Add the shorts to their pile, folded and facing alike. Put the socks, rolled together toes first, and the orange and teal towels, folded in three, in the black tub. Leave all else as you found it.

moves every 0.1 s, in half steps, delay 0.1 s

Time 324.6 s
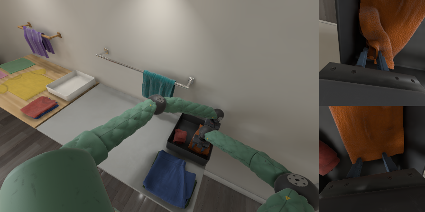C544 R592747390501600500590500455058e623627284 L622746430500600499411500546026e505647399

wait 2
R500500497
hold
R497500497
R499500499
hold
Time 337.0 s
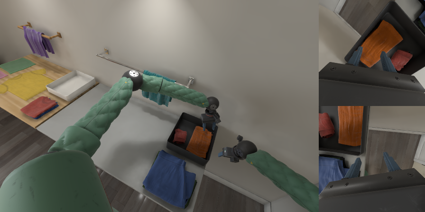C544 R620706357500595532599504488065e646607225 L604705405520596480402518492053e470622419

R530486485513494499500e506516466 L480486497485468493500
R527486485513494499500e505514470 L480488497485470493500
R524484485513494499500e503514475 L480486497485470493500
R526486484513494499497 L479488498485468490500
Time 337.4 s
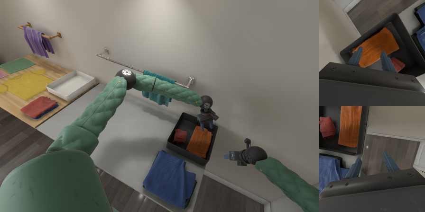C544 R626703354498591541600505493062e647609215 L600703405530592475408521467053e460624422

R524484485513494499500 L477486500485468490500e466512508
R526486486513494499500 L477486500485470493500
R524486488513494499500 L479486501485470493500
R524488488513494499500 L479490501485468493500
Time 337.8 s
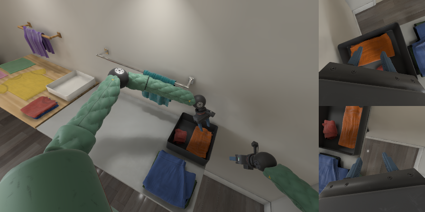C544 R632701351497587549600505498059e648610206 L596701405541587473419522445053e450624424

R523484489513494499500 L477488502486468491500
R520486489513494499496 L476488504486470491497
R519488488513494499500 L476490504485470490497
R519490490513496499495 L476490504483468491500e472506502
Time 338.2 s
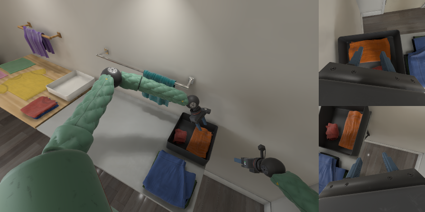C544 R637699349495582557600504502058e648613198 L592699405552581475435519427050e440624425

R517490492513496499500 L474490505485468493500
R516490493513494499500 L474488508485468493500
R513488496513494499500 L476488507486470491500
R510492496513494499497 L474490508486470491500
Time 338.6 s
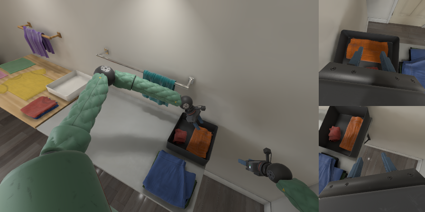C544 R641697347494577564600503507054e648617191 L587697407562575479455513412050e431623426

R509494497513494499500 L474490508486470491500
R509494497513494499500 L474492508485468493500
R506494500513494499500 L477492508485472493500e480498500
R503496500510496499500 L480492508487476493500
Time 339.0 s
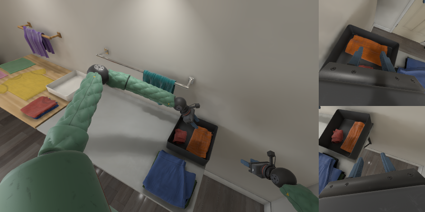C544 R643696347491571570599501511051e647620187 L582696409570570486476505403050e422622426

R501496501507496499500 L483494505492482494500
R499494501506498500500 L487496504494486497500
R497498500
R496498499501500499500e502502520
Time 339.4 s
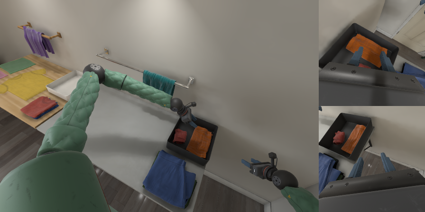C544 R644696347490567573599501513051e647622185 L580695410574567491488500401050e418621425

hold
R497496500
hold
hold
hold
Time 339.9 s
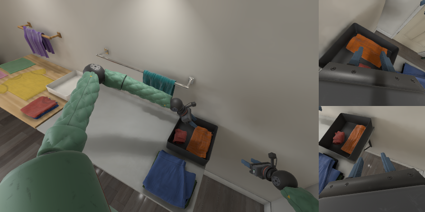C544 R644696347490567573599500513051e647622185 L580696410574567491488500401050e418621425

R496496499
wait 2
R497496500
hold
B499502501
B496509506
B492519512
B487530518
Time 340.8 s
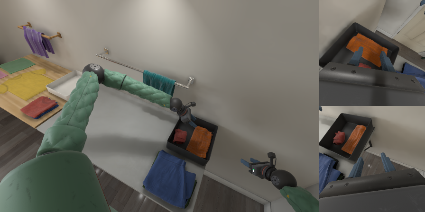C544 R642696349489567573599500514051e646622187 L578696411574567492489500401050e415621426

B482540524
B478547530
B476553534
B474557536
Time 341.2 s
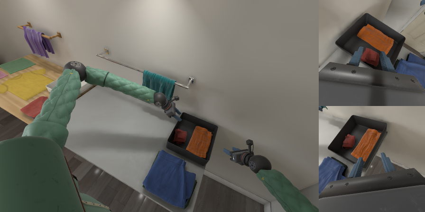C544 R617696367485567572598500521051e633621206 L549696425574567497495500400050e385621428

L506498494500500500500 B472562539
B471561539
B472561540
B474556537
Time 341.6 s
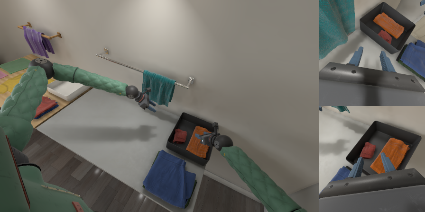C544 R577696392477567570595500531051e610622233 L503696442574567505506500400050e340621428

B476553535
B479545529
B483537523
B488527517
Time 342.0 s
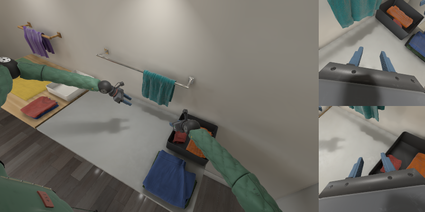C544 R538696411471567568592500540051e587622256 L459696454574566512516500401050e300622423

B493516511
hold
hold
R500498497
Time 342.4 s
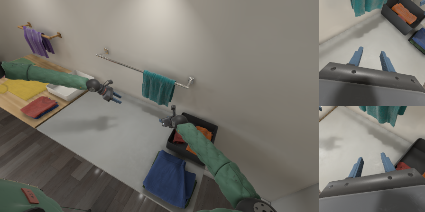C544 R524696416468567567590500543051e578622263 L444696456573567514519500402050e286622421

hold
hold
hold
hold
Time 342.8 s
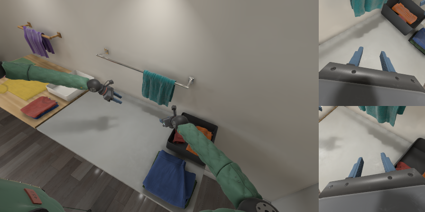C544 R525696416468567567590500543051e578622263 L445696456573567514519500402050e286622421

hold
hold
R506496503501500501497 L504496504
R513494510504498501500 L508494514500502497495
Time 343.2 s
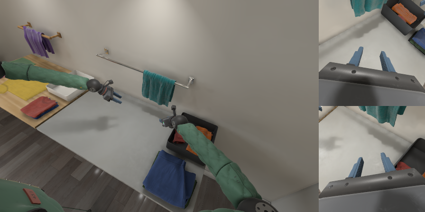C544 R525696416468567567590500543051e578622263 L445696456573567514519500402050e286622421

R522494520504496501500 L514492529500504494500
R528494529506494503492 L518494539502506493490
R530494537507494504500 L523494544503508492500
R535496542510494504496 L527494549502508490496
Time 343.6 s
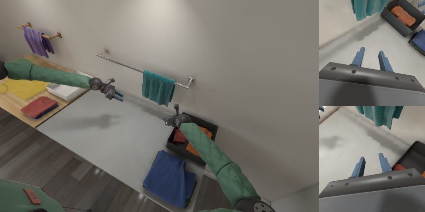C544 R529695420465565568589500545040e578625264 L448695462575565512517500401040e288623422

R532496544510494504500 L529494547502508490500
R529496544510492504495 L529494547502508490496
R525494546508492506500 L527496546502508490500
R522496546508494506500e485548551 L527498546502506490500
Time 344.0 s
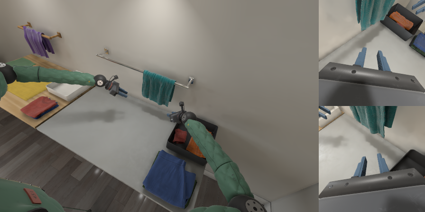C544 R536695430460559570587501550031e577634268 L454694472580559508510500401032e294632424

R517498547508496503500 L533498540500506492500
R512500550507496502497 L537500536500506492496e561552511
R505504551506496503500 L545504529502506493500
R499506554506496503500 L548508526502504493500
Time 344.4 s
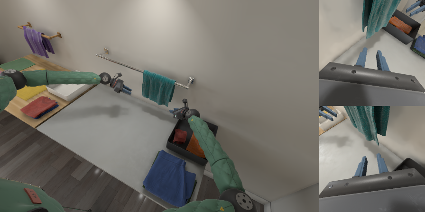C544 R541696440455554571584500554028e575641276 L461695481584554504505499400028e301642425

R495510549506496503500 L549510519500504494500
R492508544504496501500 L545508515501502496500
R491504534504498501500 L534506509501502496500
R493502521503498500497 L523500506501502496497
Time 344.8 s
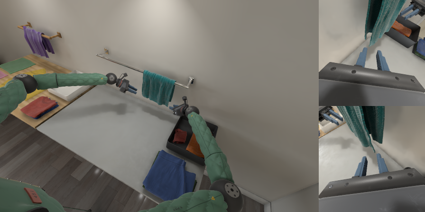C544 R540698451451551571582501557028e571648286 L471698486586551502502500400028e312649427

R496500510 L510500502501500499497
L503496497500500500497
hold
L497496500500500500500
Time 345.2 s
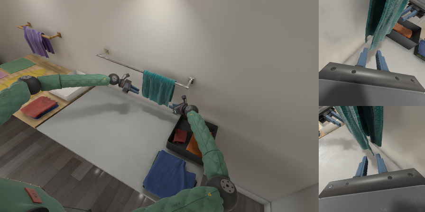C544 R540699454450550571582500557025e569650289 L475698487587550501501500400025e315651427

L497496500
R497496500
hold
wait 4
R496496499 L496496499
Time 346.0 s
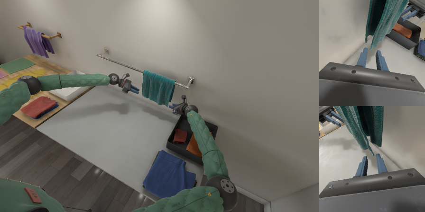C544 R540699454450550571582500557025e569650289 L475698487587550501501500400025e315651427

hold
R496494499
hold
hold
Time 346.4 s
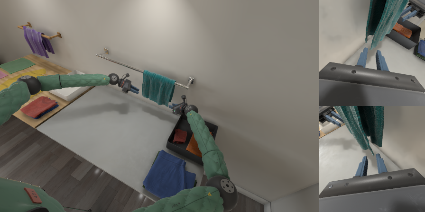C544 R539699454450550571582500557025e569650289 L474698487587550501501500400025e315651427

R494500503 L503498500
R493502507 L508502500
R488508514 L516506499
R484510518 L521510499
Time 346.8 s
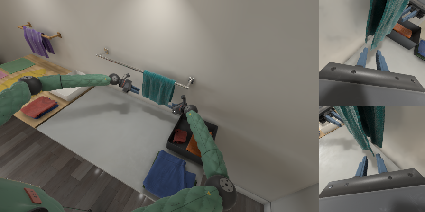C544 R539700455450550571582500557025e569650290 L476699488587550501501500400025e316651427

R480514522 L528514498
R481514524 L531516498
R478516526 L533516499
R478516526 L534514498
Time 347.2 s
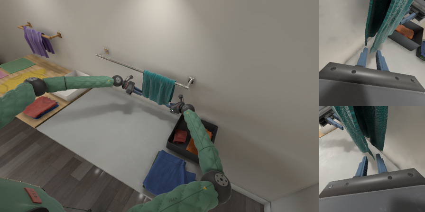C544 R535703461450550571582500557025e566653295 L482703488587550501501500400025e322654427

R481514524501502499500 L530514499
R483510519 L526512498
R487506512 L517508498
R490502510 L511504497
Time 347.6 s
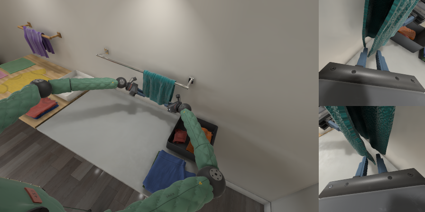C544 R532707465451550571582500557025e563655300 L488706488587550501501500400025e329656427

R493500504
L501496499
hold
hold
R499494499500500500487 L499496499500500500490
